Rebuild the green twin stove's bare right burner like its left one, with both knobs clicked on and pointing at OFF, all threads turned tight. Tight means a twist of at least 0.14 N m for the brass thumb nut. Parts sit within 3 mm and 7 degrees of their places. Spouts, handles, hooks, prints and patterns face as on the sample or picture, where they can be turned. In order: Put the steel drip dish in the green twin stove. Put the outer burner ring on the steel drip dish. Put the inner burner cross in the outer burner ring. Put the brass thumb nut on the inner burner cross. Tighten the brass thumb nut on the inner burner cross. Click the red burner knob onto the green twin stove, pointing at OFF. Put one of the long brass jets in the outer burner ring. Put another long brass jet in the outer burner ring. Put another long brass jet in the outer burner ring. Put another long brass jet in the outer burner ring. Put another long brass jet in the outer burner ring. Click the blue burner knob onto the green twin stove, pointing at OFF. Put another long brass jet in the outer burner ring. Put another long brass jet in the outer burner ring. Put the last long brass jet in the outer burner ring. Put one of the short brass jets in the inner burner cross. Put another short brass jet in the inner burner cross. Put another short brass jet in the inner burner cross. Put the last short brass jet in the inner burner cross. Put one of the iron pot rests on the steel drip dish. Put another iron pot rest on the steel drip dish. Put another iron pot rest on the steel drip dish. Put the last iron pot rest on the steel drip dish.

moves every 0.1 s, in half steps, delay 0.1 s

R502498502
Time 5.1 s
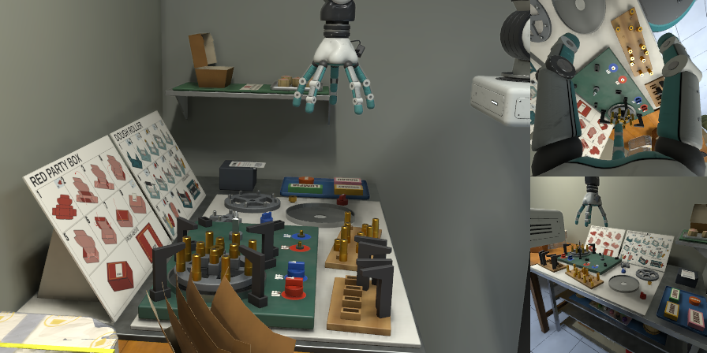C514 R539542611500600500491500400158t500410647i585472647m553573647r447573647l415472647e620418618

B503505500
B510516500
B517529500
B522537500
B522537500
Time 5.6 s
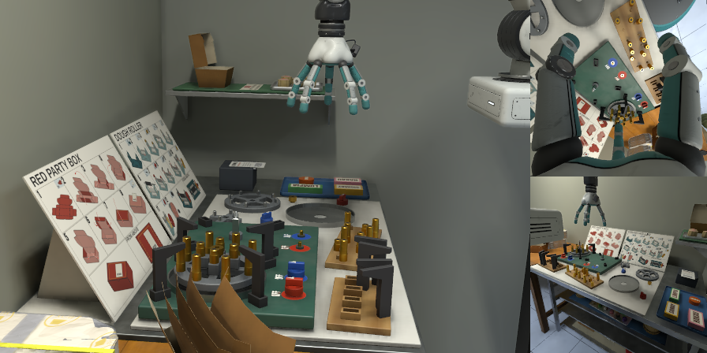C514 R534541604500600500491500400158t500410647i585472647m553573647r447573647l415472647e616418612

B517528500
B508513500
hold
R510494513
hold
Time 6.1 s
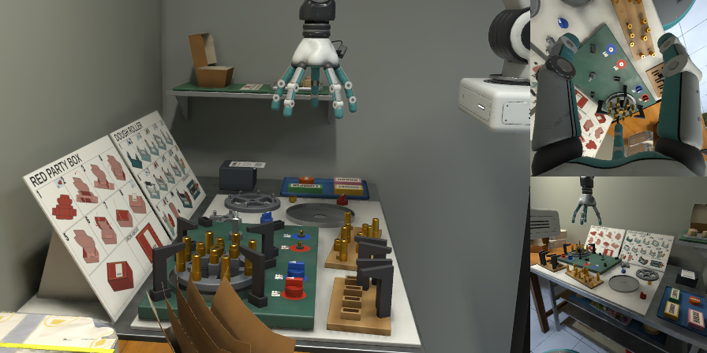C514 R527541594500600500491500400158t500410647i585472647m553573647r447573647l415472647e608418601

hold
hold
hold
hold
hold
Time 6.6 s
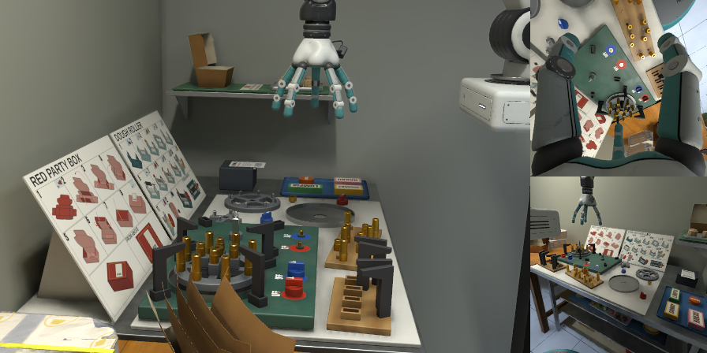C514 R526542594500600500491500400158t500410647i585472647m553573647r447573647l415472647e608418602

hold
hold
Rt500496498i504499498m502503498r498503498l496499498
Rt500487492i513496493m508511493r492511493l487496493
Rt500479486i521493487m513518487r487518487l479493487
Rt500478483i523493484m514519484r486519484l477493484
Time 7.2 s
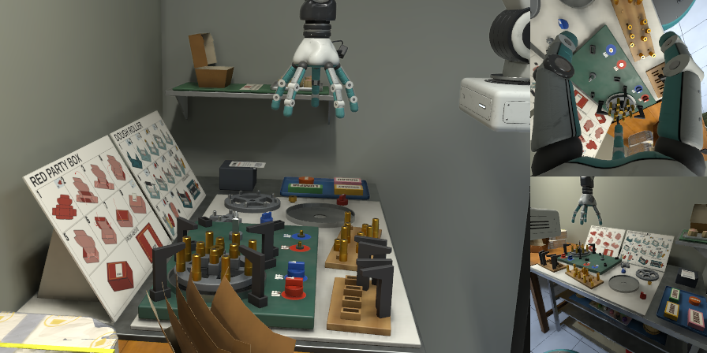C514 R526542594500600500491500400158t500406644i589471645m555576645r445576645l411471645e608418601

Rt500485487i516495487m510514487r490514487l484495487
hold
hold
hold
R505498515t500502502i498500501m499499501r501499501l502500501
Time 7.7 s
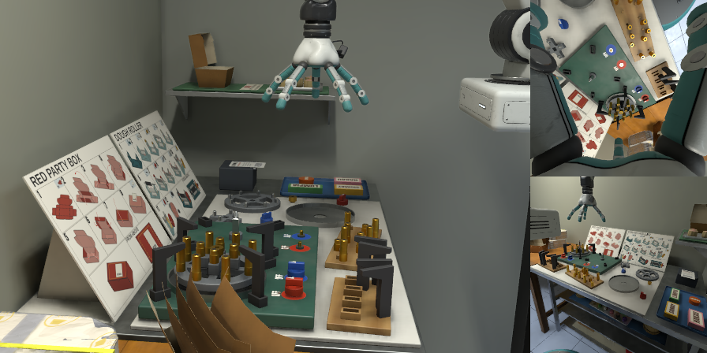C514 R526542594500600500491500400158t500384628i610465631m568594630r432594630l390465631e608418601

R509502531t500506505i495502503m497495503r503495503l505502503
R512528551i494502503l506502503
R513556567t500505504m497495503r503495503
R514574575500498500500t500499500i499500501m499499501r501499501l501500501
R514576577t500508505i487504508m492489508r508489508l513504508
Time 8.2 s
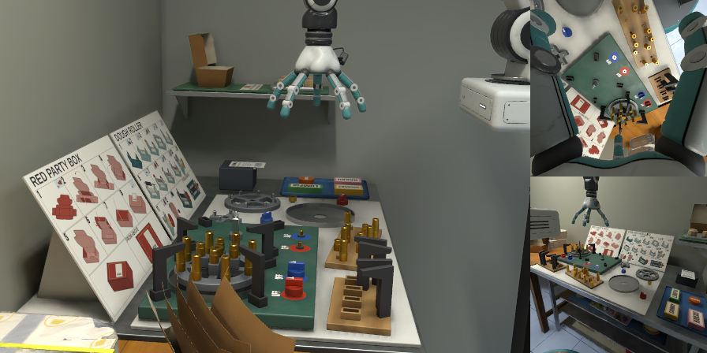C514 R528548604500600500491500400158t500390632i603467634m565588634r435588634l397467634e606419604

R516574576t500500501i500500501m499499501r501499501l500500501
R517574578t500503502i497501502m497497502r503497502l503501502
R519574578t500498499i505498496m503504496r497504496l495498496
R516574576m502503498r498503498
R516574576
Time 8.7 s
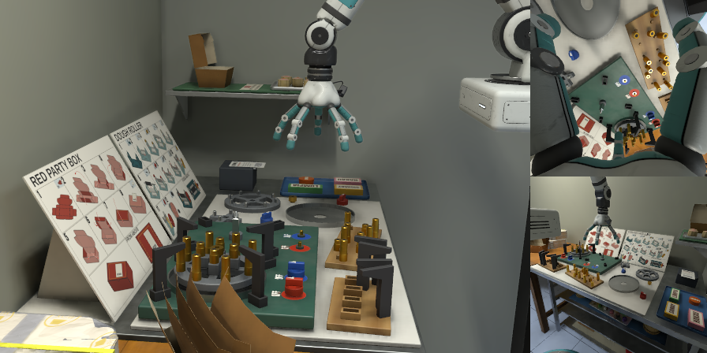C514 R532569624500600500492500400158t500393635i600468637m561585637r439585637l400468637e594426613

R516576576
R514576577500498502500
R514574577
R514574577
R516574574
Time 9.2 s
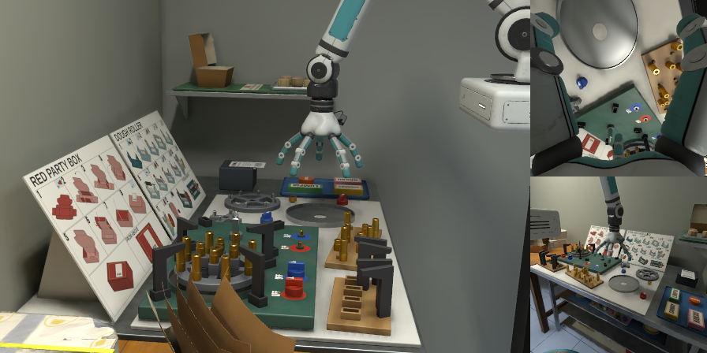C514 R535589644500600499493499400158t500392634i602467635m564587635r436587635l398467635e582438627

R516574574502500500500
R513572571
R511568555
R508560535
R506542515
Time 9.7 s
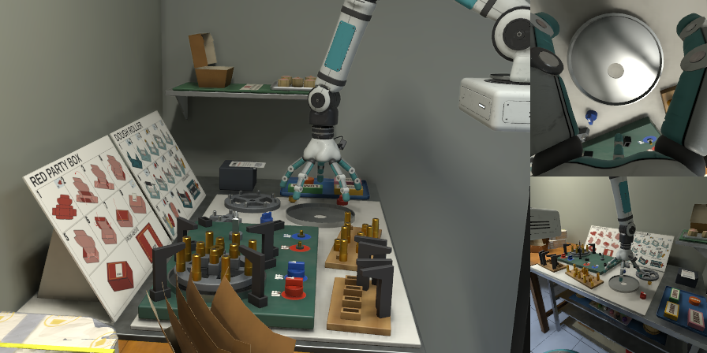C514 R538610663500600499493499400158t500392634i602467635m563587635r436587635l398467635e576454642

R503526504
R502514498
R502510498
hold
hold
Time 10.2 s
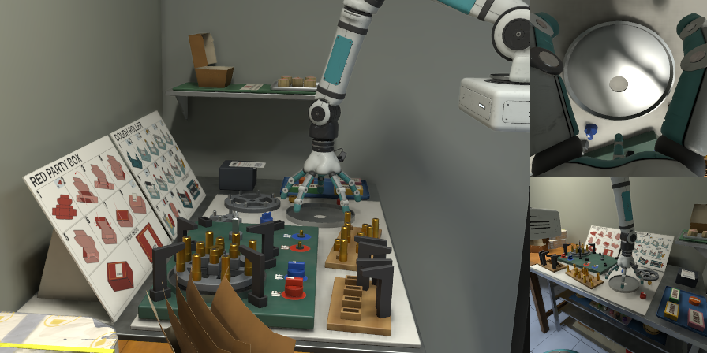C514 R539617665500600500493500400158t500392634i602467635m563587635r436587635l398467635e573461645

hold
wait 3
R502496500
hold
hold
hold
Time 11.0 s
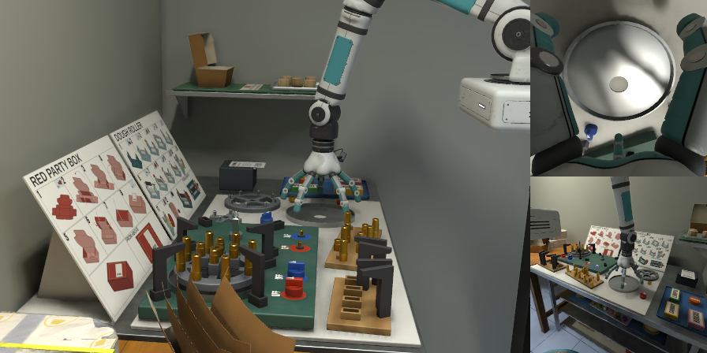C514 R539617665500600500493500400158t500392634i602467635m563587635r436587635l398467635e573460645

R502514498
R502528498
R500534500
R500528500500498502500t500502501i499501501l501501501
R502518500t500505504i495502504m498497503r502497503l505502504
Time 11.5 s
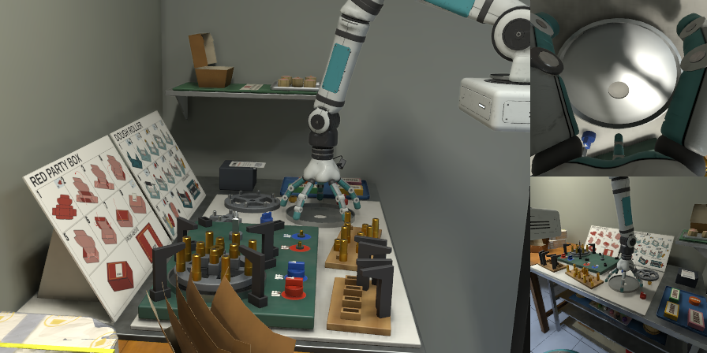C514 R539623665500600500493500400158t500392634i602467635m563587635r436587635l398467635e571465646

R504510499t500508506i492503506m496494505r504494505l508503506
Rt500510508i490503508m494491507r506491507l510503508
Rt500509506i491503506m496495504r504495504l509503506
Rt500500499i499500500m499498501r501498501l501500500
Rt500507502i488504505m492489506r508489506l512503505
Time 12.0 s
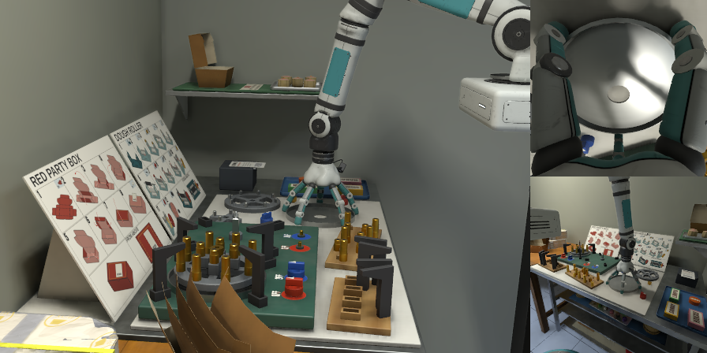C514 R539625665499600500494500400158t500399640i597469640m560583639r440583639l403469640e571467646

R500496498t500516506i476508509m484478510r516478510l524507509
R502474500t500523508i466511511m479471511r522471511l534511511
R500448498r521472510
R492418491500498500500
R484404476500494500500
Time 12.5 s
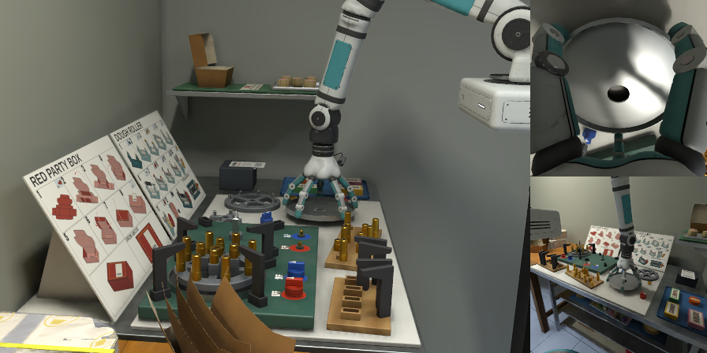C514 R539618664499600500494500400158t500400640i595469640m559581640r441581640l404469640e572463645

R464420451500488500500r520472510
R444448428500482498500
R434470415500480498500
R429476412500478500500
R431478412498478500500
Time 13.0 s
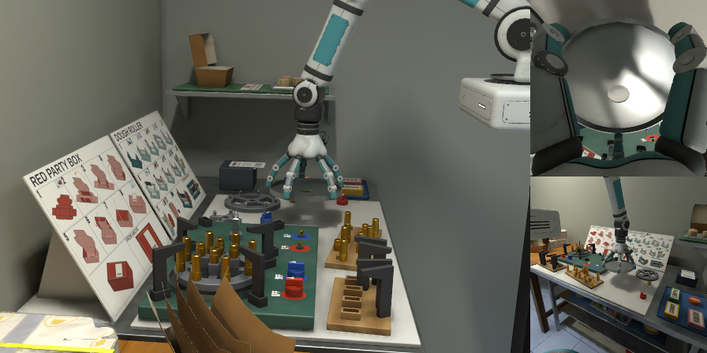C514 R526603648500600500508500400158t500400640i595469640m559581640r441581640l404469640e573451632

R433478411498478500500
R433478411498478502500
R431478412500478502500
R430478414500478500500
R430478414498478500500
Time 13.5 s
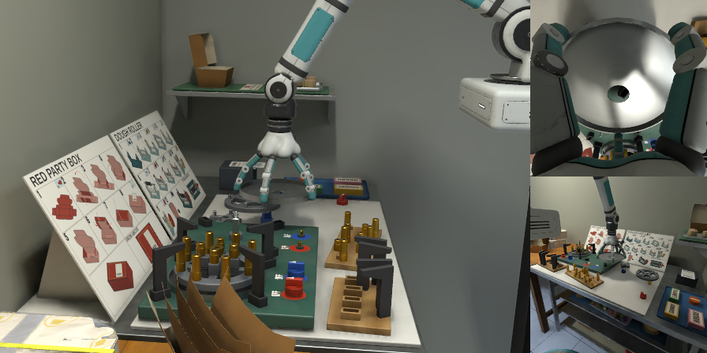C514 R506597624500600501528501404158t500400640i595469640m559581640r441581640l404469640e568452617

R432480414498478500500
R432478414498478502500
R434480415498480502500
R441484422500482500500
R462506449500488500500
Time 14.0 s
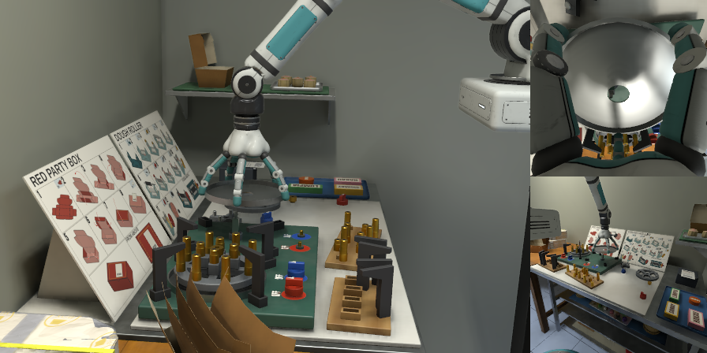C514 R488593600500600500547500412158t500400640i595469640m559581640r441581640l404469640e563459604

R482528479498494502500
R497528496
R502516502
R502510502500500500500
R502508502
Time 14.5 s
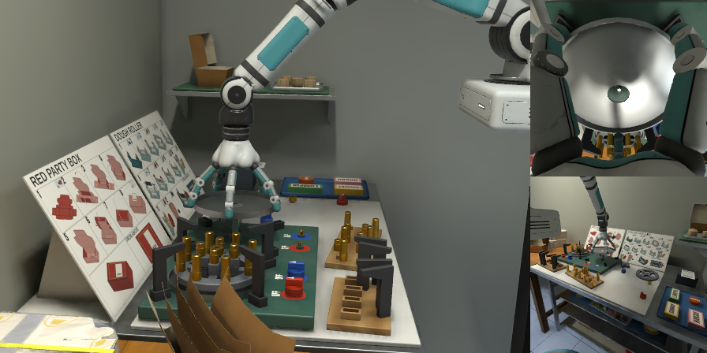C514 R484598595500600500551500414158t500400640i595469640m559581640r441581640l404469640e559466600

R500502502t500522508m480473510r519472510l533510510
hold
hold
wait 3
R503498504
hold
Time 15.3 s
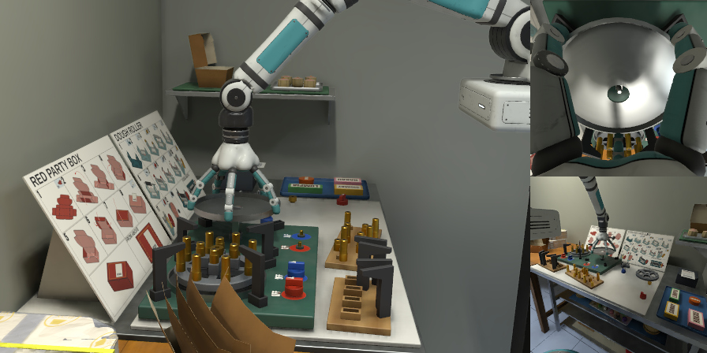C514 R484599595500600500551500414158t500400640i595469640m559581640r441581640l405469640e559467600

hold
hold
R504516501
R504538499498500502500
R504552499
R502550502
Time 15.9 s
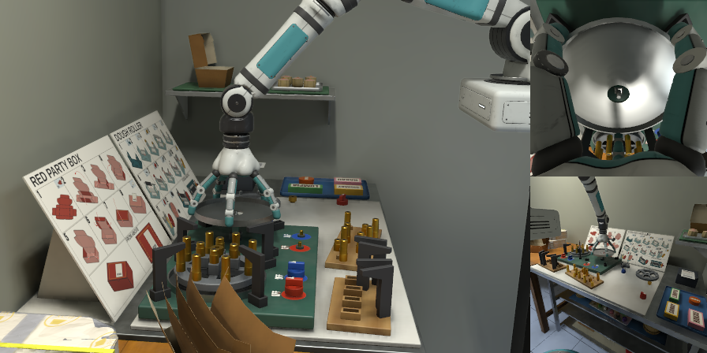C514 R484604595500600500551500414158t500400640i595469640m559581640r441581640l405469640e558470600

R502544502
R502536502
R502526502
R502520502t500517507i476508509m486481509r514479509l525507509
R502512502t500506503i492503504m495494504r504493504l508502504
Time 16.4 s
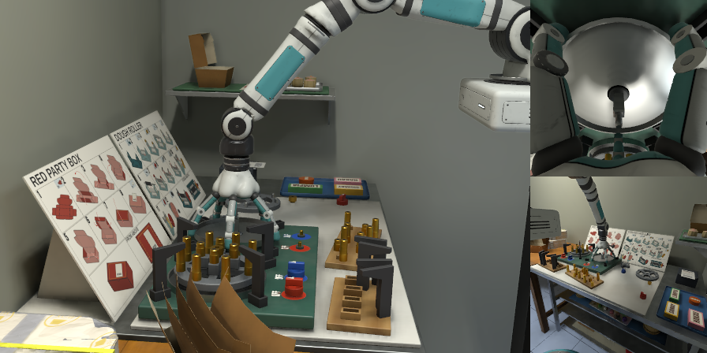C514 R484615595499600499551500414158t500400640i595469640m559581640r441581640l405469640e555479600

Rt500499500i501500500m500501500r500501500l499500500
hold
Rt500500499i500500499m500500499r500500499l500500499
R502496502t500500499i500500499m500500499r500500499l500500499
Rt500498498i502499498m502502498r499502498l498499498
Rt500496497i504499497m502503497r498503497l496499497
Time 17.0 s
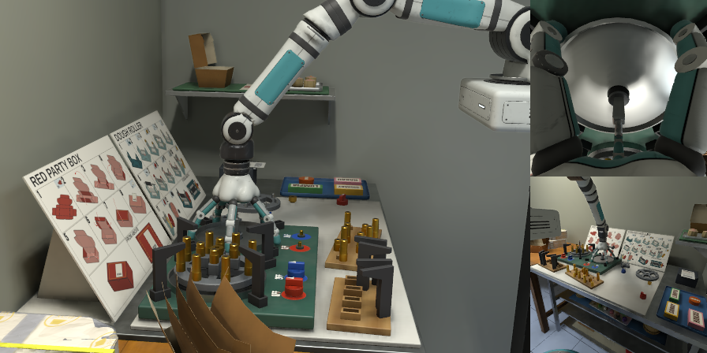C514 R484617595499600499551500414158t500398639i598468638m560583639r439583638l402468638e555480600

Ri503499498l497499498
R502494502r499501499l499500499
R502474502
R502446502l499500500
R502416502r500501500l499500500
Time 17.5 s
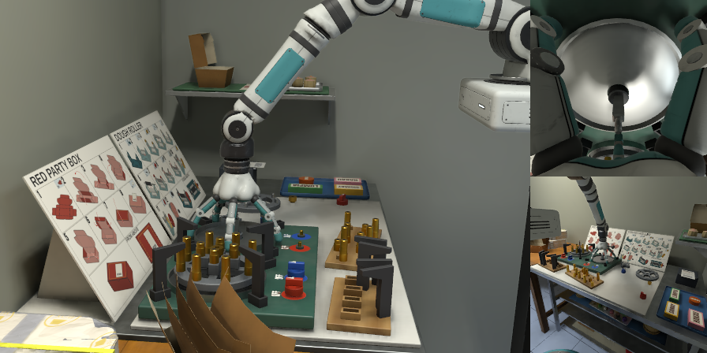C514 R484615595499600499551500414158t500394636i601467636m562586636r438586636l400467636e555479600

R503400506t500500501i499500501r500500501l500500501
R504400526t500504503i496501503m498497503r503497503l504501503
R506416550500502500500t500507506i493503506m496494506r505493506l508502506
R509456582500506498500t500510507i490503507m494492507r504495504l506502504
R511496604500506498500t500504503i496502503m497496503r503496503l506502504
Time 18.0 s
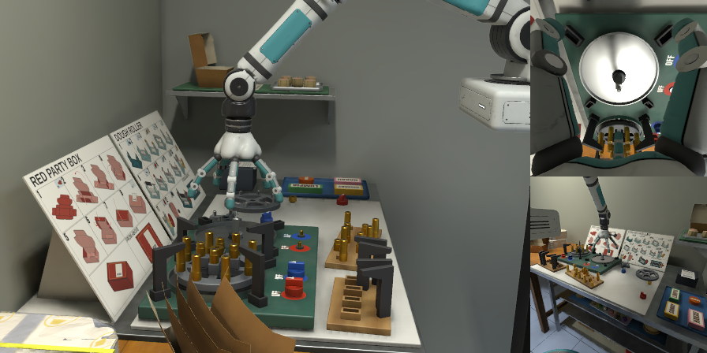C514 R484592601499600499550500414158t500397639i598468638m561584638r440583639l402468639e562461603

R510518614500506498500t500504502i495502503m497496503r503496503l505502503
R510520614500506500500t500503502
R512520612502506500500t500504501i493502503m496495503r504495503l506502503
R514520611502506500500t500499499i500500501m500501500r499500500l501500500
R512520612500506500500t500499499i499500500m500499500r500499500l501500500
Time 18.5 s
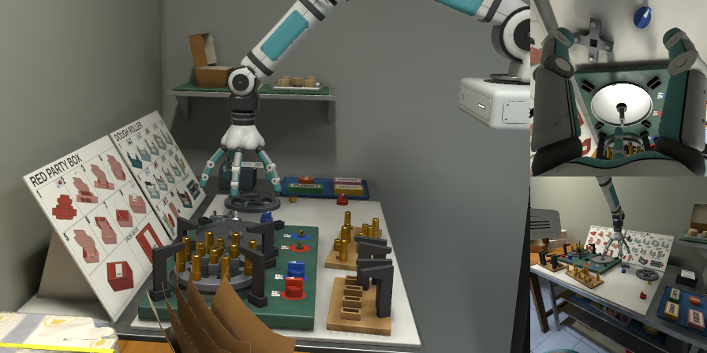C514 R487595629500600499545499411158t500405644i590471644m556577643r444577643l409470643e562463618

R512520614500508502500t500508503i488504504m493489505r508489505l513504505
R512520614t500500501i501500500m500500501r500500501l498500500
R512518612502506500500t500505503i495501502m496495503r504495503l505502503
R512520612502508500500t500496499i507498498m503505498r496505498l494498498
R512520612500508500500m502503498r498503498
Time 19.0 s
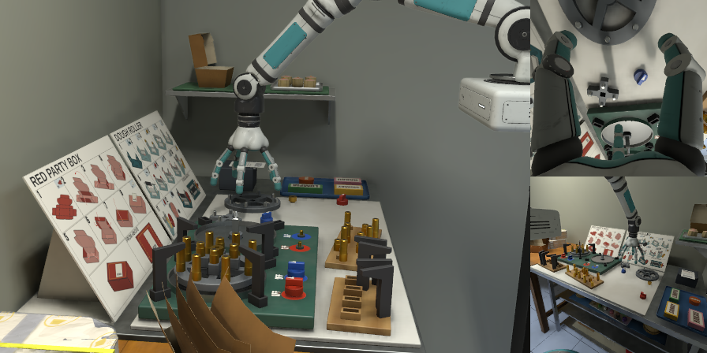C514 R489600660500600499540499408158t500407645i586472646m554574646r446574646l413472646e563471633

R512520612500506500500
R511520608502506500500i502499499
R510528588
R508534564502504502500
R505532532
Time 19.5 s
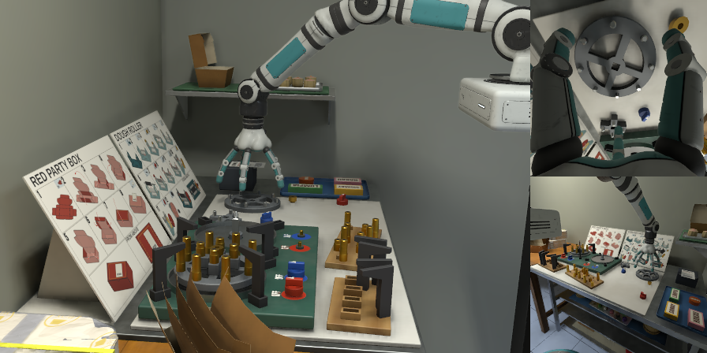C514 R492607688500600499534499406158t500405644i590471644m556577644r444576644l410471644e565486647

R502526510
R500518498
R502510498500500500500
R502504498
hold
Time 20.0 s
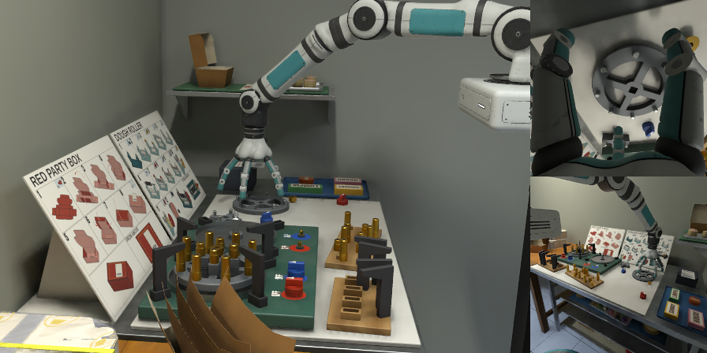C514 R492614692500600500533500406158t500405644i590471644m556577644r444577644l410471644e565494650

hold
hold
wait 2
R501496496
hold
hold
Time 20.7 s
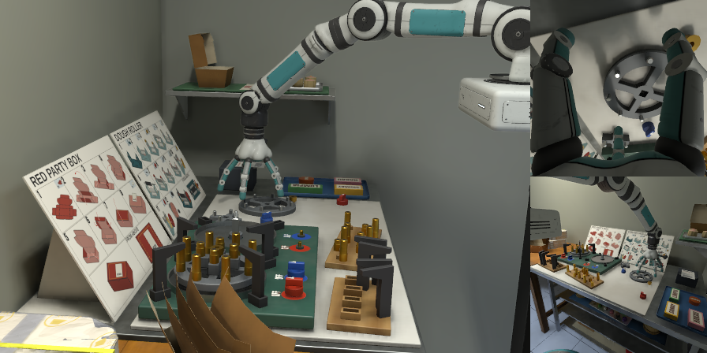C514 R492614692500600500533500406158t500405644i590471644m556577644r444577644l410471644e565494649

hold
R516490487500508500500
R532480473500516500500
R546478460500524502500
R554486455500526500500
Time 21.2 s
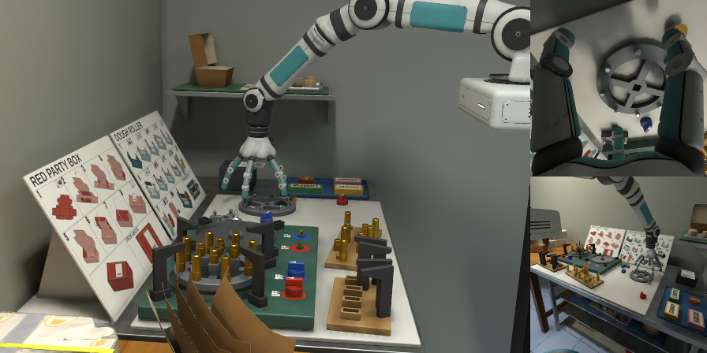C514 R496612688500600500526500403158t500405644i590471644m556577644r444577644l410471644e565487649

R539502467500518500500
R516514485500508500500
R504516497
R502512500
hold
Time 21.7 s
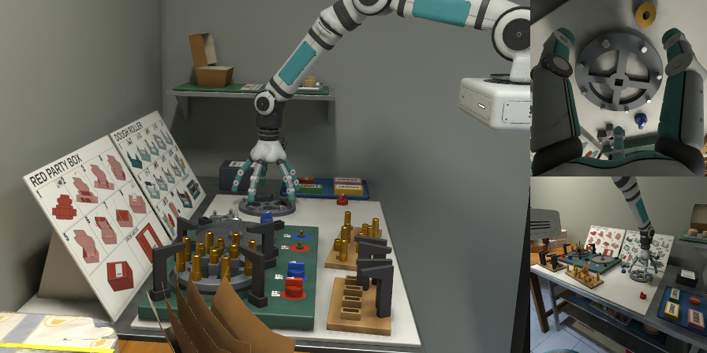C514 R502614683499600500515500401158t500405644i590471644m556577644r444577644l410471644e566479647

hold
hold
R502514502
R502530502500502498500
R502536502
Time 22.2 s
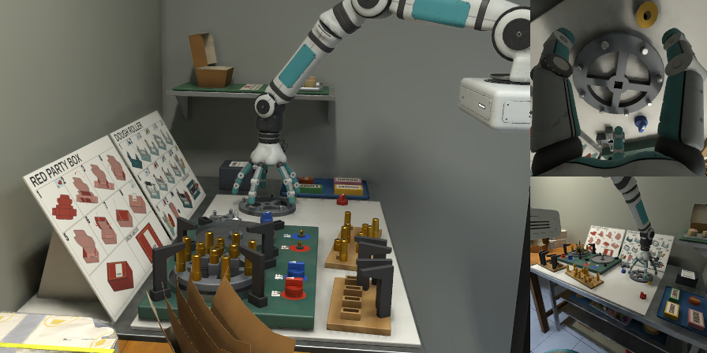C514 R503616683500600500515500401158t500405644i590471644m556577644r444577644l410471644e566480647

R502532500t500505503i496501502m500499501l502501502
R502520500t500508502i493502502m497496502r502497502l506502502
R502510500t500511502i490503502m495494503r504494503l509503502
Rt500510501i490503501m494492502r506492503l507502501
Rt500499500i495502500r506492501l501500500
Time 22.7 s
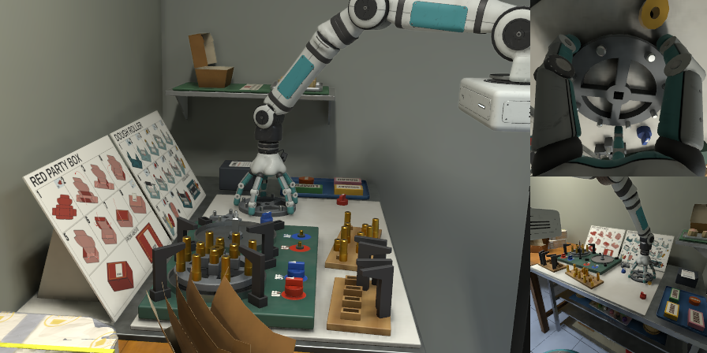C514 R503623683500600500514500401158t500413646i583473646m552572646r447573646l416473646e565487648

Rt500492498i498501501m499499501r501499501l502500501
Rt500504502i483506505m490486505r510486505l519506505
R502492500t500518505i465512505m479471505r521471506l536512505
R502474500t500529506i451516501m471460502r530459503l549516502
R499448496l549517502
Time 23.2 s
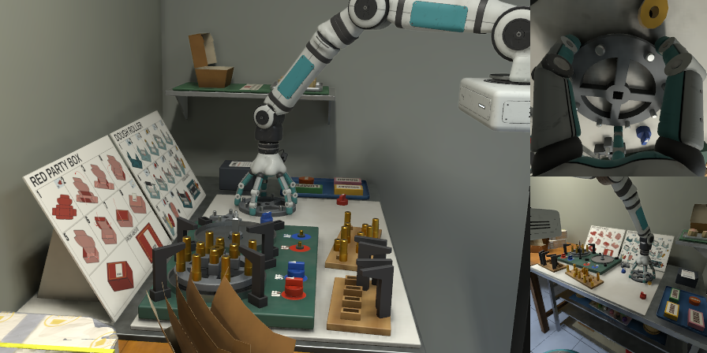C514 R503623683501600500514500401156t500412646i581473647m550568647r449569647l417473646e565487648

R494420477500496502500i452517501
R490408451500492502500r529462502
R485426421500486500500m471463502
R480452402500482498500l549516502
R479470392500482498500
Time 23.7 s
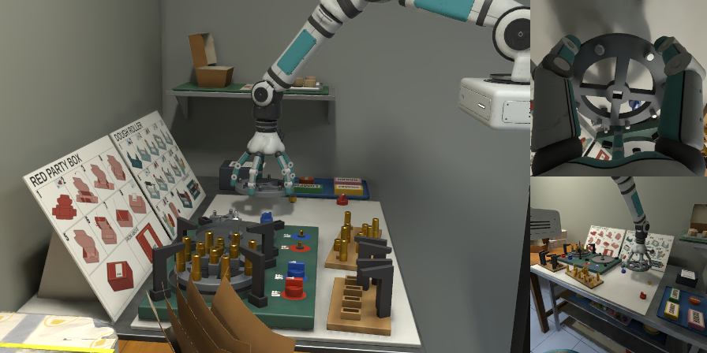C514 R500605671500600500521500402155t500412647i580472647m550567647r450568647l417473646e566471642

R476470390500482500500
R478470390500482500500
R479470392500482500500
R479472392498480500500
R479472392498480500500
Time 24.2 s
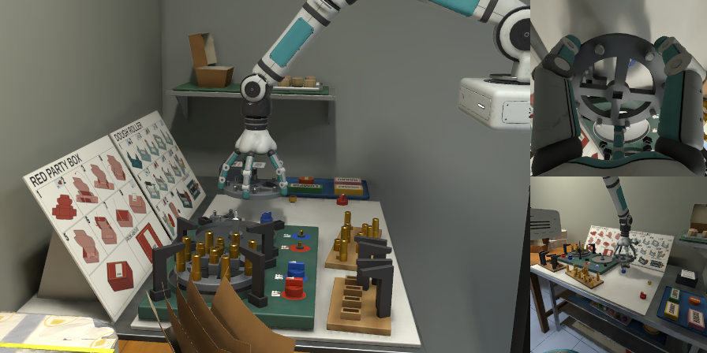C514 R494599641501600501538500407155t500412647i580472647m550567648r450568647l417473646e563464625

R479472392500482500500
R479472392500482500500
R479470394498482500500i453519501r528462502
R479470394498482500500
R480472398498482500500
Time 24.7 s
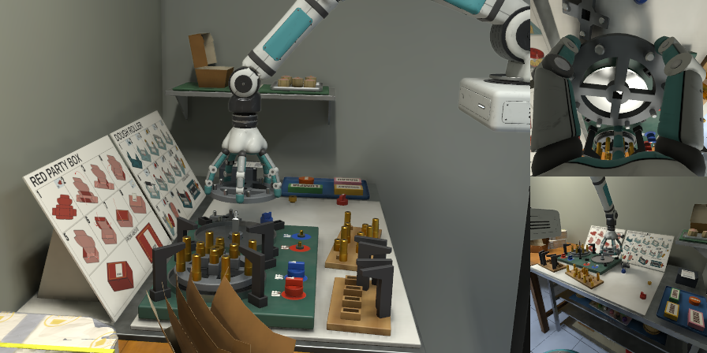C514 R488593612501600500553500415155t500412647i580473647m549567647r450568647l417473646e562460610

R481480408500484500500
R489504441500490500500
R496524474498494500500
R502524498
R502514502
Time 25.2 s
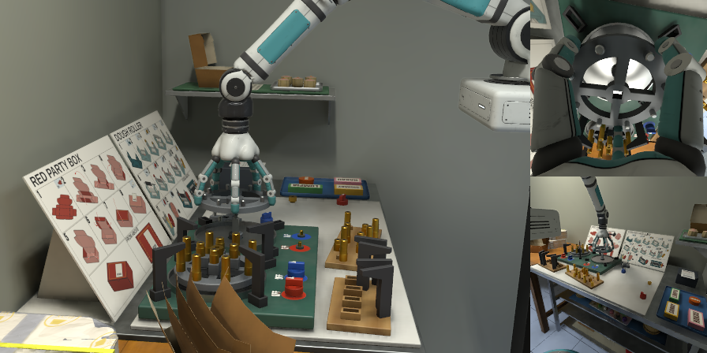C514 R484595595501600500562499422155t500412647i580473647m549568648r449568647l417473646e561464600

R502506502
R502504502
R502500502
hold
hold
